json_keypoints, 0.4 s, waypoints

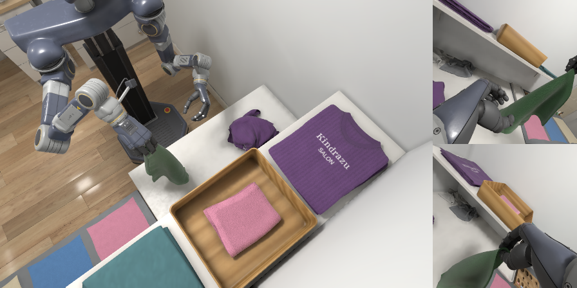R 576 -81 478, 17 5 -99, 95 26 17, 0, tips 14 43 122, 22 56 125, 4 56 125, -13 51 122, -27 53 109. L 471 125 312, 21 -92 -33, -97 -23 1, 31, tips 15 -24 124, 21 -70 126, 4 -70 125, -13 -71 122, -27 -72 110. Base. Camera 963 -87 1286, -30 21 -93, 58 81 0
{"right": {"points": [555.9, -86.4, 596.2, 566.2, -83.6, 476.3, 585.2, -78.4, 479.7], "thumb": [14.5, 42.8, 122.4], "index": [21.6, 56.4, 125.5], "middle": [4.1, 56.1, 124.8], "ring": [-12.6, 51.0, 121.8], "little": [-27.3, 52.9, 109.5]}, "left": {"points": [445.5, 235.9, 350.7, 446.0, 119.5, 311.8, 495.9, 131.1, 311.3], "thumb": [15.2, -23.8, 124.5], "index": [20.6, -70.2, 125.7], "middle": [4.0, -69.7, 125.3], "ring": [-12.8, -70.9, 121.8], "little": [-27.4, -72.2, 109.6]}, "base": [0.0, 0.0, 0.000]}

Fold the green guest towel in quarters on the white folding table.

{"right": {"points": [555.8, -86.3, 596.4, 566.1, -83.5, 476.5, 585.1, -78.3, 479.9], "thumb": [17.1, 58.6, 115.5], "index": [20.3, 45.0, 121.4], "middle": [4.4, 51.2, 122.6], "ring": [-12.6, 51.8, 121.8], "little": [-27.2, 53.8, 109.5]}, "left": {"points": [424.8, 207.2, 325.1, 441.5, 87.2, 305.6, 489.5, 106.2, 298.9], "thumb": [15.2, -22.8, 124.5], "index": [20.6, -70.3, 125.6], "middle": [4.0, -70.7, 125.3], "little": [-27.2, -72.6, 109.6]}, "base": [0.1, 0.0, 0.000]}
